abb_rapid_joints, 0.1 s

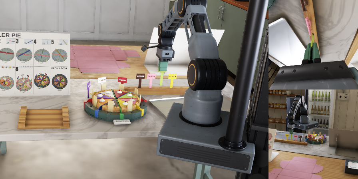R joints 64 44 82 0 54 -90, 297 -482 135, 0 -1 -100, 45 -90 1, 3. Torso joints 524. Base. Camera 0 1353 721, 21 -91 -36, -96 -26 8
MoveAbsJ [63.7,43.6,82.2,-0.3,53.9,-90.0], vmax, fine, tool0;
g_MoveTo 3.2;
Set_torso [524.1];
Set_base [0.0,0.0,0.0];

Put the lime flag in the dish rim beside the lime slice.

MoveAbsJ [62.4,40.9,85.4,-0.4,53.4,-83.2], vmax, fine, tool0;
g_MoveTo 0.2;
